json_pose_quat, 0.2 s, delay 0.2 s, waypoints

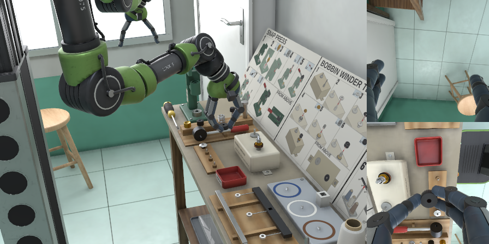R 433 14 144, -1 0 -100, -100 -8 1, 15, tips 0 -17 145, 12 14 146, -12 15 146. L 284 730 223, 0 0 -100, -100 0 0, 126, tips 0 75 145, 12 -74 147, -12 -74 147. Base. Camera 123 -1092 689, 16 89 -42, 98 -20 -6
{"right": {"position": [0.433, 0.014, 0.144], "rotation": [0.004, 0.735, -0.678, -0.004], "gripper": 0.015, "thumb": [0.000, -0.017, 0.145], "index": [0.012, 0.014, 0.146], "middle": [-0.012, 0.015, 0.146]}, "left": {"position": [0.284, 0.730, 0.223], "rotation": [0.001, 0.707, -0.707, 0.000], "gripper": 0.126, "thumb": [0.000, 0.075, 0.145], "index": [0.012, -0.074, 0.147], "middle": [-0.012, -0.074, 0.147]}, "base": [0.000, 0.000, 0.000]}

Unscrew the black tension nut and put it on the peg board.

{"right": {"position": [0.402, 0.018, 0.109], "rotation": [0.006, 0.721, -0.693, -0.005], "gripper": 0.000, "thumb": [0.000, -0.003, 0.139], "index": [0.012, 0.007, 0.143], "middle": [-0.012, 0.005, 0.143]}}
